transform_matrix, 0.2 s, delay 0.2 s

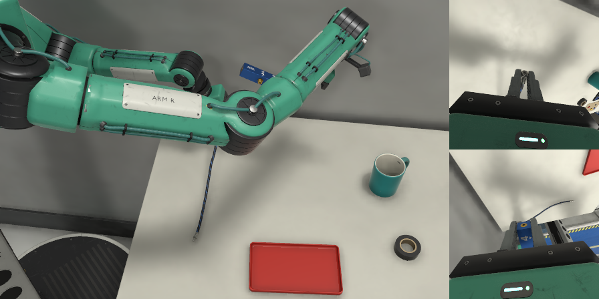R 685 -328 268, -35 23 -91, -69 -72 8, 25. L 555 -164 103, 27 -26 -93, 67 -64 37, 12. Camera -45 -996 1214, 38 52 -77, 79 -61 -1
right matrix: 0.630 -0.693 -0.350 0.685 -0.659 -0.716 0.232 -0.328 -0.412 0.084 -0.907 0.268; gripper: 0.025
left matrix: 0.694 0.668 0.269 0.555 0.720 -0.645 -0.256 -0.164 0.002 0.372 -0.928 0.103; gripper: 0.012

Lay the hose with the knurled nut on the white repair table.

right matrix: 0.628 -0.693 -0.354 0.685 -0.657 -0.716 0.237 -0.329 -0.418 0.084 -0.905 0.269; gripper: 0.000
left matrix: 0.693 0.684 0.227 0.571 0.721 -0.660 -0.212 -0.148 0.005 0.311 -0.950 0.041; gripper: 0.000
